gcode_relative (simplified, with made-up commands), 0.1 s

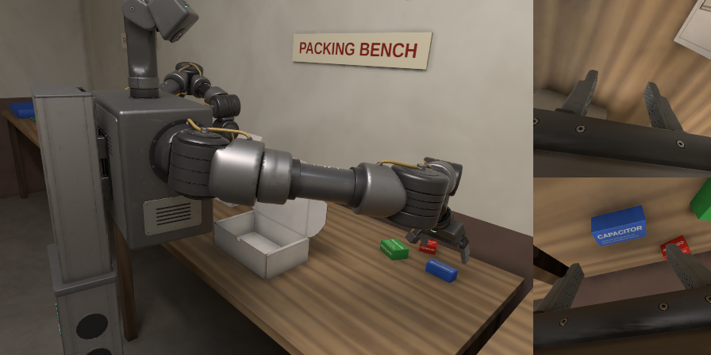R 746 -337 86, 53 4 -85, -9 100 -1, 105. L 387 289 122, 0 0 -100, 94 33 0, 60. Base. Camera -173 -848 583, 51 80 -32, 85 -53 4

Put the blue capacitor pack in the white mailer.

T1 G91 G1 X2.4 Y0.2 Z-13.2 A0.2 B0.0 C0.3 S105.3
